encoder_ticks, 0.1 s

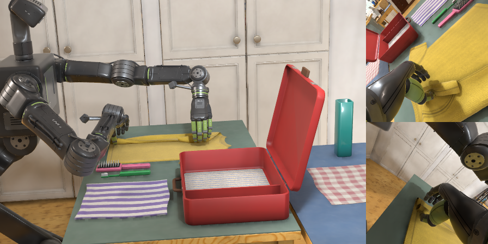R joints 52 38 -70 125 77 -42 -16, 309 57 35, 0 41 -91, 0 91 41, 37, tips 15 21 124, 21 72 126, 4 73 125, -13 73 122, -28 75 109. L joints 84 -9 -54 11 81 -85 -78, 613 5 38, 0 14 -99, 8 99 14, 37, tips 15 -21 124, 21 -73 126, 4 -73 125, -13 -73 122, -28 -75 109. Torso joints 280. Base. Camera 514 -2010 672, 2 96 -28, 100 -4 -5
2635,2476,1248,3468,2922,1571,1861,37,15,21,124,21,72,126,4,73,125,-13,73,122,-28,75,109,3002,1947,1437,2172,2970,1084,1159,37,15,-21,124,21,-73,126,4,-73,125,-13,-73,122,-28,-75,109,280,0,0,2048

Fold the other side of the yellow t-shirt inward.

2655,2470,1249,3473,2919,1542,1890,37,15,21,124,21,72,126,4,73,125,-13,73,122,-27,75,109,2937,2032,1444,2365,2970,1094,1264,37,15,-21,124,21,-73,125,4,-74,125,-13,-73,122,-28,-75,109,280,0,0,2048
